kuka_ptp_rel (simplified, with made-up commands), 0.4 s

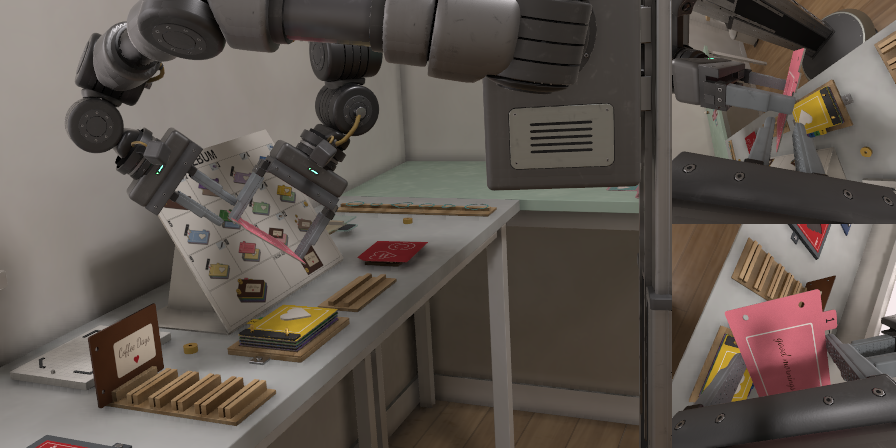R joints 106 -8 -111 122 -66 -37 -82, 448 69 191, 53 33 -78, 68 39 62, 99. L joints 103 6 -126 61 -67 76 87, 514 76 230, -64 -40 -66, 56 34 -75, 24. Torso joints 762. Base. Camera 42 1255 499, 24 -94 -24, -97 -23 -8

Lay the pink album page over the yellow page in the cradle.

R: PTP_REL {A1 -3.00, A2 1.03, A3 -0.33, A4 -5.46, A5 -0.44, A6 9.17, A7 4.42}
R: GRIP(95.6)
L: PTP_REL {A1 3.72, A2 -3.07, A3 -8.99, A4 -0.81, A5 5.78, A6 -1.53, A7 -7.23}
